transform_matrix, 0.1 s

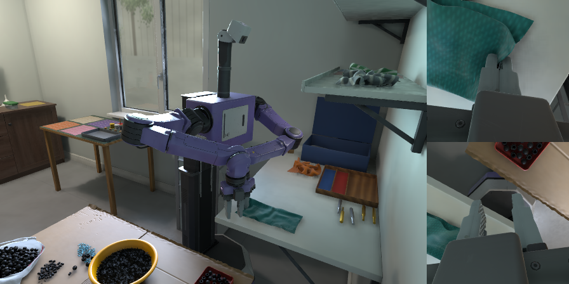R 383 -327 111, 0 1 -100, -55 -84 -1, 33. L 301 -133 20, 17 4 -99, -96 -20 -17, 4. Base. Camera 842 -967 651, -62 71 -33, 75 67 2
right matrix: 0.837 -0.547 0.001 0.383 -0.547 -0.837 0.008 -0.327 -0.004 -0.007 -1.000 0.111; gripper: 0.033
left matrix: 0.205 -0.965 0.166 0.301 -0.979 -0.201 0.037 -0.133 -0.003 -0.170 -0.985 0.020; gripper: 0.004
base: 0.000 0.000 0.000

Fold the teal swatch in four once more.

right matrix: 0.837 -0.547 0.000 0.383 -0.547 -0.837 0.007 -0.327 -0.004 -0.006 -1.000 0.111
left matrix: 0.205 -0.972 0.119 0.312 -0.979 -0.202 0.033 -0.131 -0.008 -0.123 -0.992 0.050; gripper: 0.000
